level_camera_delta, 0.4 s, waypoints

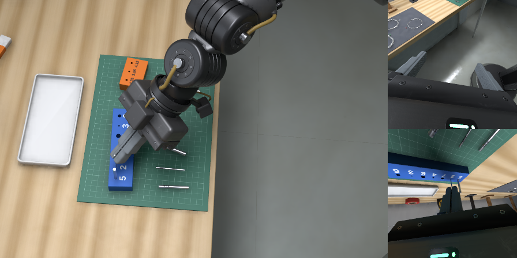R -75 957 468, -55 74 -37, 56 0 -83, 1. L 410 826 -110, -53 56 64, 83 20 51, 110. Camera 1015, 4 88 48, 100 -5 0

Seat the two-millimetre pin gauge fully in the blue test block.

R500502500500500500499 L500500500
